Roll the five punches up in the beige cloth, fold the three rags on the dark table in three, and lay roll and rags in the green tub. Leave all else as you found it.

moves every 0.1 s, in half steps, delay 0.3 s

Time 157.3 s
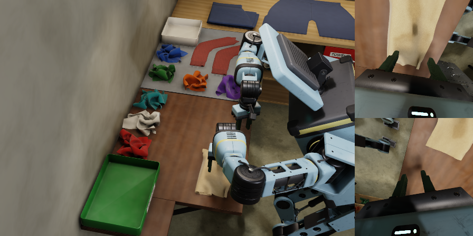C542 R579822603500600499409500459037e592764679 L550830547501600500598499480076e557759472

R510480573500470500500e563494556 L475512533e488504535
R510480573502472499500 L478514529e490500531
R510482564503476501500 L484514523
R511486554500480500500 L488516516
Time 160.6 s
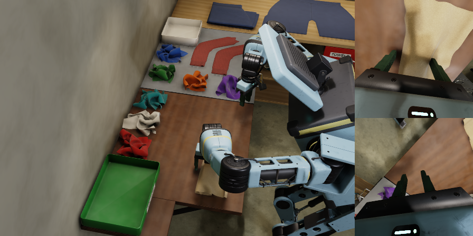C542 R584814632500600499433500426037e618765701 L541845559501600500598499480088e551767486

hold
L497502499500500500494
hold
hold
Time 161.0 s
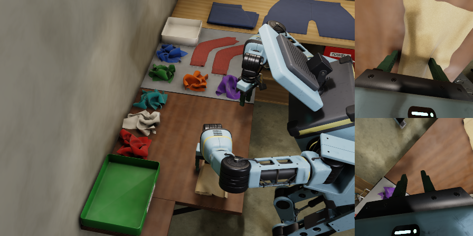C542 R584814632500600499433500426037e618765701 L541845559501600500598499480081e551767486

L498500501501500502493
hold
hold
L497500499500500500493
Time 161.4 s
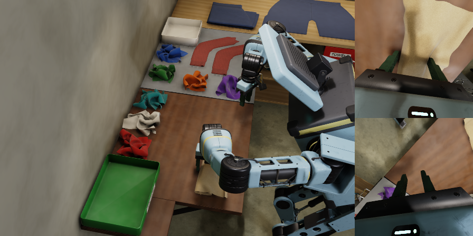C542 R584814632500600499433500426037e618765701 L541845559501600500598499480070e551767486

hold
hold
hold
L500502500499500503494
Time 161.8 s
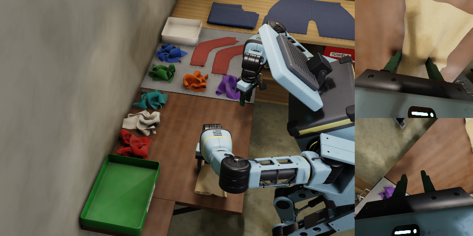C542 R584814632500600499433500426037e618765701 L541845559501600500598499480062e551767486

hold
hold
L500500500
L500500500500502500493
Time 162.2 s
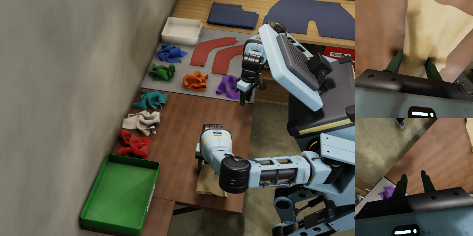C542 R584814632500600499433500426037e618765701 L541845559500600500598500480058e551767486

hold
L500502500500500500500
hold
L500500500500500500493
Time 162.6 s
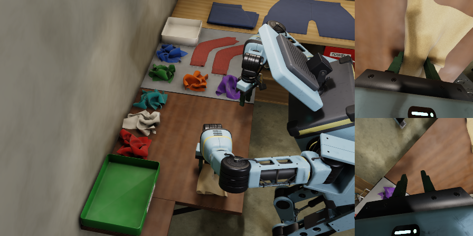C542 R584814632500600499433500426037e618765701 L541845559500600500598500479052e551767486

hold
L498502501500500500493
L498502501500500500504
hold
hold
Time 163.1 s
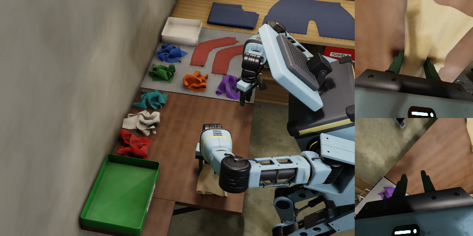C542 R584814632501600499433500426037e618765701 L541845559501600500598499479051e551767486

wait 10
L500500500
L500496500
L498494501
L498488501
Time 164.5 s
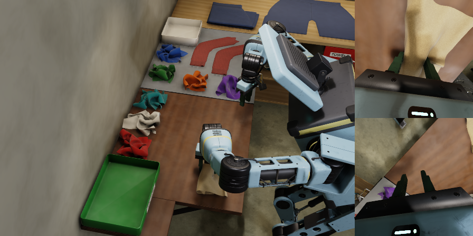C542 R584814632500600499433500426037e618765701 L541845559501600499598499479051e551767486

L500484500
L500484500501500502492
L500486500
L500486500500500500493
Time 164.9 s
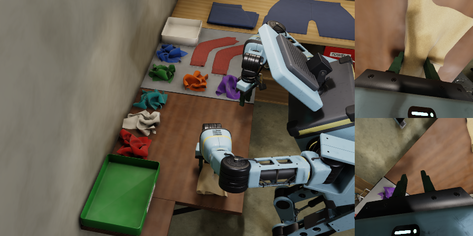C542 R584814632501600499433500426037e618765701 L541843559501600500598499479048e551766486

L500490500500500500493
L500496500500500500493
L500500500500500500493
L498500501500500500493
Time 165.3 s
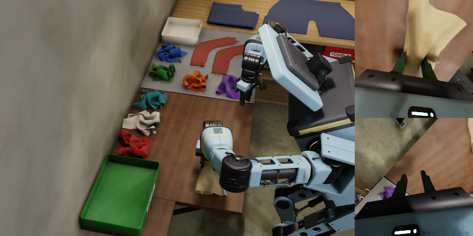C542 R584814632500600499433500426037e618765701 L541840559501600500598499479035e552765485

hold
L500500500500500500493
hold
hold
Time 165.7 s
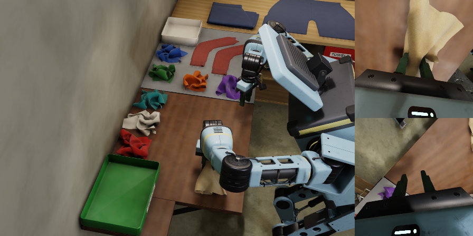C542 R584814632501600499433500426037e618765701 L541840559501600500598499479030e552765485

L498500501501500502516
hold
hold
hold
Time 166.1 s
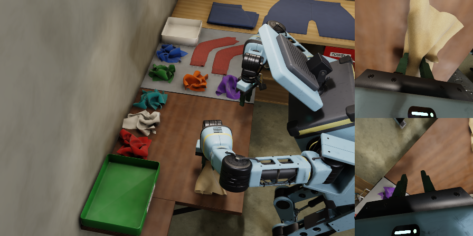C542 R584814632501600499433500426037e618765701 L541840559501600500598499479029e552765485

hold
hold
hold
hold
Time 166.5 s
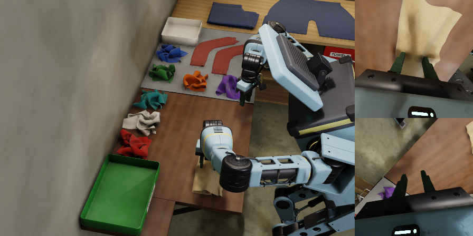C542 R584814632500600499433500426037e618765701 L541840559500600500598500479045e552765485

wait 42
L500500500500500500517
hold
hold
hold
L500498500500500500510
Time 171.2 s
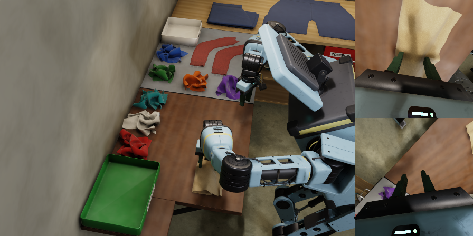C542 R584814632501600499433500426037e618765701 L541840559500600500598500479061e552765485

L500490500
R497500495500502500503 L500482500
R487502482500508500500 L501478497
R476504467500516500506 L500476496500500500504
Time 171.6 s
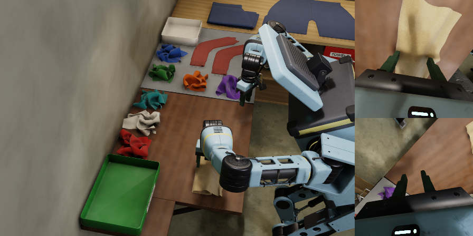C542 R583814632501600499433500426037e618765701 L541839559500600500598500479072e552764485

R466508450500524500500 L499474491e505482493
R459510438500530500506 L499474487e506482487
R457512435500534500500 L499478482e508486482
R458512436498534501506 L500484479500500500504e508490482
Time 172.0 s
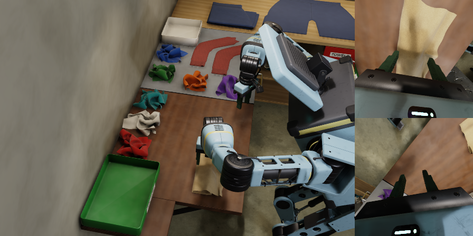C542 R579815626501600500425500434045e610764696 L541834558500600500598500479076e553761484

R458512441499534503500 L500484477
R460512443499534503506 L498484473
R464514442500536500500e455498447 L499490470
R466514446500536500506e461494449 L498492469499500498504
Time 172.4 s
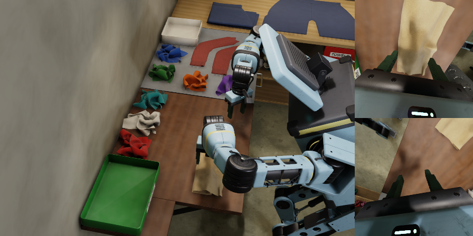C542 R570818612500600500411500454057e597763684 L540830554500600500598500479080e554759479

R466514450498534501500 L497494467
R468516454498534501507 L499498466
R471516454500534500500 L498498464
R474516455500534500506 L498500462500500500503
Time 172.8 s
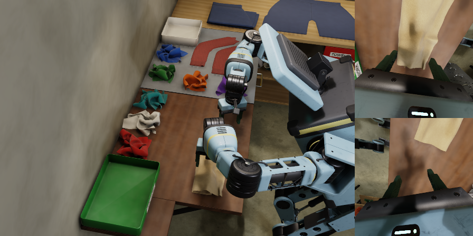C542 R562821600500600500402500480069e588763673 L540828547501600500598499480084e557758473

R474518460500534500500 L497500460
R476518463498532501505 L499502459
R479518468499526503500 L497502460
R484516472501518502503 L499504463500500500503
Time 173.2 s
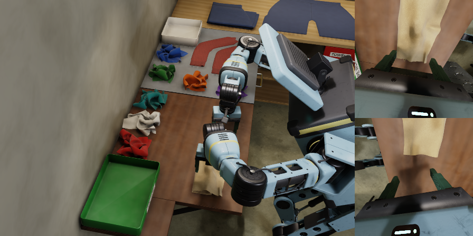C542 R557824592501600500400501502082e584764665 L540828540501600500598499479087e559759468

R486514476500510500500 L500504468
R490510483 L499504475
R495506491 L499502487
hold
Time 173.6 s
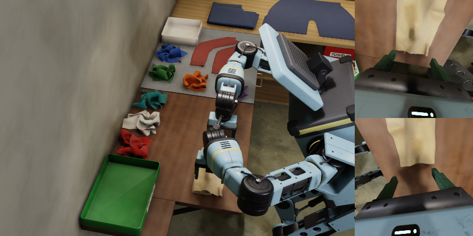C542 R553828585500600500402500519090e580766658 L539828532501600500598500479090e563760460

hold
R510502497500500500493 L510502501500500500493
R521506492 L521506500e504496495
R531512489500500500493 L531510498500500500493e506494494
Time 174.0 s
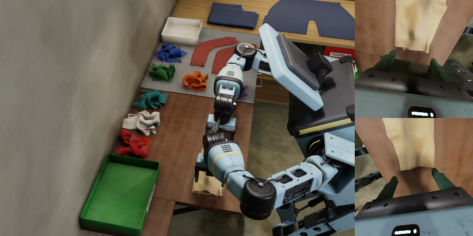C542 R552829583500600500402500520090e579767655 L539829530501600500598500479090e565761457

R533518490499500498493e499504498 L534514499
R531526489499500498493e499504498 L534520499499500498493
R529530490499500498493e498512497 L530530499
R524538490499500498493 L524538498499500498493
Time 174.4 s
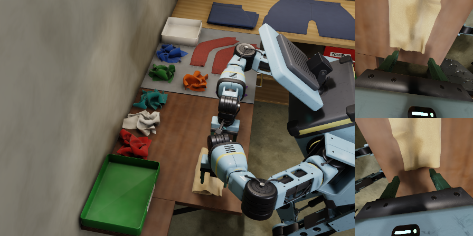C542 R558831581500600500402500520076e579768655 L545831529500600500598500479078e566761456

R519546493500500500493 L521544500
R511544496500500500493 L514542501502500499493
R506538499500500500493 L507536500
R502528499500500500493 L503528498500500500493
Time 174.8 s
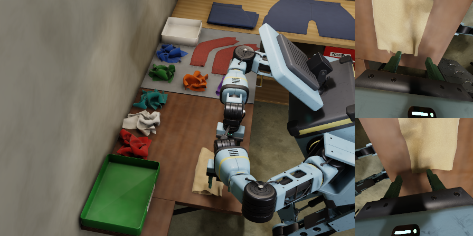C542 R563839580501600500402501520062e578772654 L551838529502600499598498479064e565764456

R502520499499500498493 L502522499
R500510500499500498493 L500510500500500500493
R500504500500500500493
R500500500500500500493 L500500500500500500493
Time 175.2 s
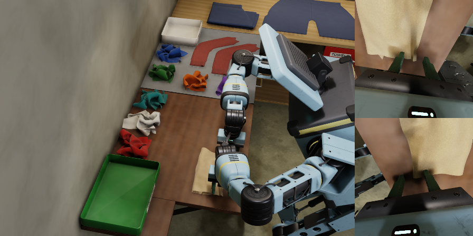C542 R564845579501600499402501520048e578775654 L552845529502600500598498479050e565767456

R500500500500500500493
R500500500500500500493 L500500500500500500494
hold
hold
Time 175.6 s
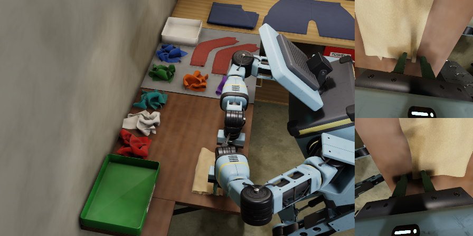C542 R564846579502600499402502520034e578776654 L552845529502600500598498479036e565767456

L500502500
R500502500
L500502500
R500502500
R500502500 L500502500
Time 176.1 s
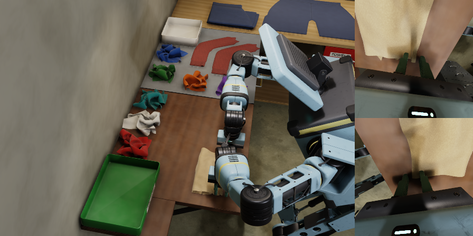C542 R564846579502600499402502520030e578776654 L552846529502600500598498479030e565767456

R503504501 L502502499
R506504499 L506502499
R511504498 L511502498
R515502498 L514502496
R519502496 L519502496
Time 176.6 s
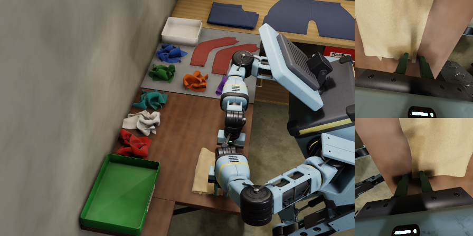C542 R564846579501600499402501520030e578776654 L552846529502600500598498479030e565768456

R520502495 L520502495
R521502497 L520502495
R521502497 L520502495
R521502497 L520502495
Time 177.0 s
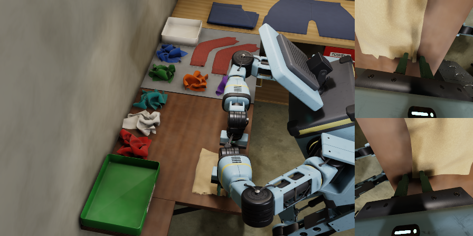C542 R567846578501600499402501520030e578776654 L555846528502600500598498479030e565768455

R519502496 L519502496
R516502495 L516502495
R512502497 L512502497
R509502499 L508502498
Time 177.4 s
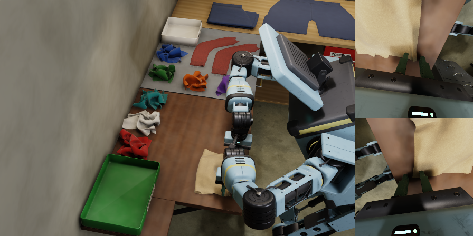C542 R571846578501600499402501520030e578776654 L559846527502600500598498479030e566768454

R504502500
hold
hold
hold
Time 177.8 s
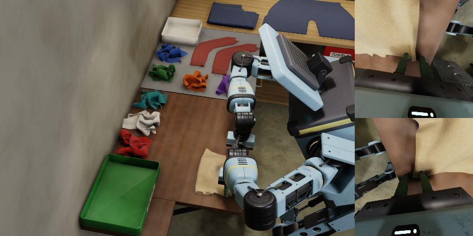C542 R574846577501600499402501520030e578777653 L561846527501600500598499479030e567769453

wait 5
R500500500 L500500500
R498492501 L500490500
R496480500500500500516 L496480500500500500516
R488472503 L486472504500500500500
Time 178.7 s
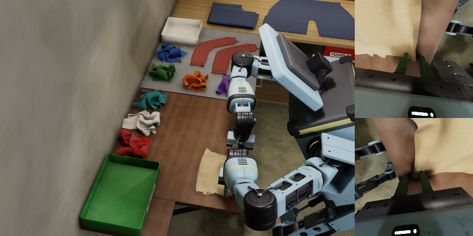C542 R574846577501600499402502520030e578777653 L561846527502600500598498479030e567769453

R478468506500500500528 L475470505500500500532
R468472509 L467472508
R464478510500500500519 L463476508500500500519
R459482510 L459482510
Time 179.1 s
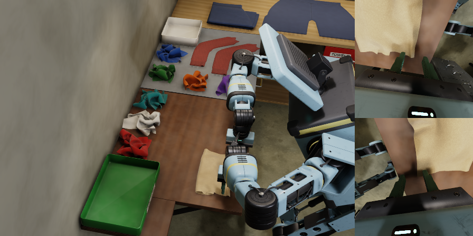C542 R571841578501600499402501520060e578774654 L559840528502600500598498479060e567766453

R458486511500500500513 L457488509500500500513
R456492512 L457492509e490488518
R456496512501500502500 L457498509
R456502512 L455502510
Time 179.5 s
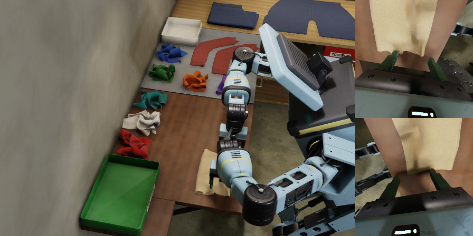C542 R564837580502600499402502520086e579772655 L551837529502600500598498479086e566765455

R458508511 L457510509
R460518512 L458518508
R464524510 L465524507
R474528506 L475528505
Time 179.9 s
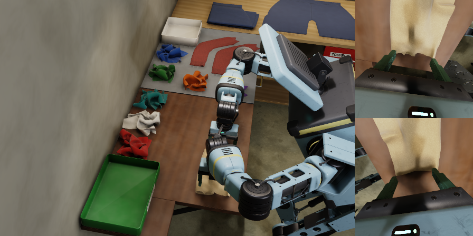C542 R553837583501600500402501520091e579773655 L541837532502600500598498479090e563764460

R484528505 L483528503
R492524502 L492524502
R497518499 L497516502
R500510500 L500508500
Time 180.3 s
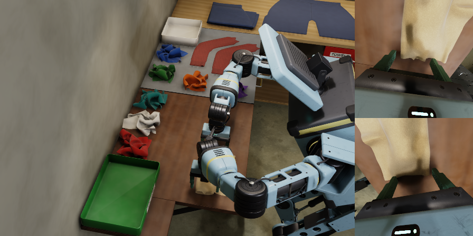C542 R547843584501600500402501520091e578776654 L535842533502600500598498479090e561767463

hold
hold
hold
R498500497494510501500 L501502502506490499500
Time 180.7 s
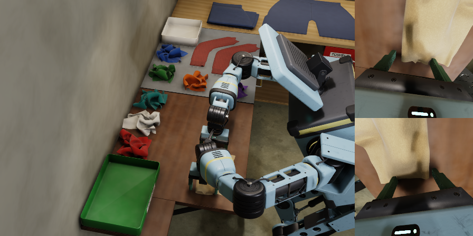C542 R547846584501600500402501520091e578777654 L534845533502600500598498479090e560768463

R499500494488518503500e508502521 L503502505512482497500
R500504496489514502500 L504502502510486497500
R500504500 L501504502
R500504500
hold
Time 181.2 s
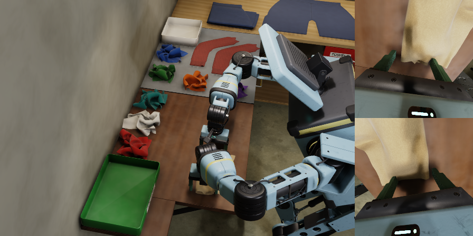C542 R547846584499600494404501528091e579778656 L535845533503600506599498487090e561769461

hold
hold
hold
R500502500 L500502500
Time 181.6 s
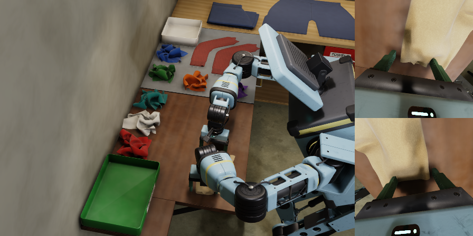C542 R547846583499600493404501529091e579778656 L535845534503600506599498488090e561770461

R500504500
L500504500
R500504500500500500493 L501502502501500502493
R499504498
R499502498
R499502498500500500497 L500502500
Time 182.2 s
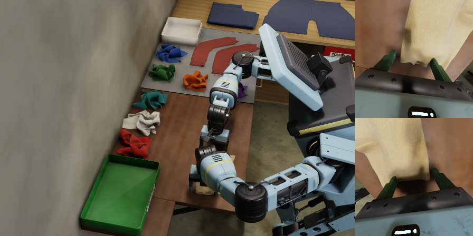C542 R547846583499600493404501529090e579779656 L535846534503600506599498488090e561770461

hold
hold
R500502500499500503495 L500502500499500498493
R499502498 L501502502
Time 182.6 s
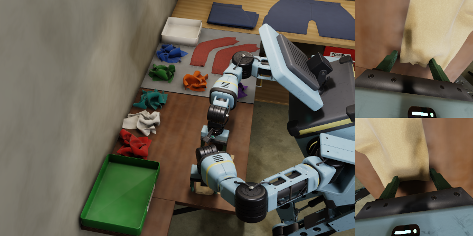C542 R547847583500600493404502529081e579779656 L535846534502600507599498488083e562770461

hold
R499504498500500500500 L501504502
R500504500500500500492 L501502502502500499492
R499502498
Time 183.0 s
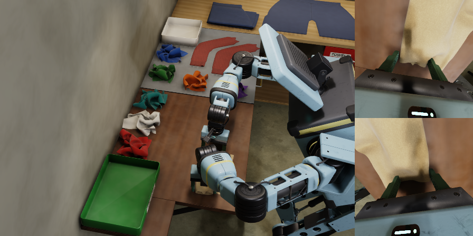C542 R547846583499600493404501528076e579779656 L535846534503600506599498488076e561770461

L499502503
hold
R498502501500500500493 L501502502500502500492
L501502502
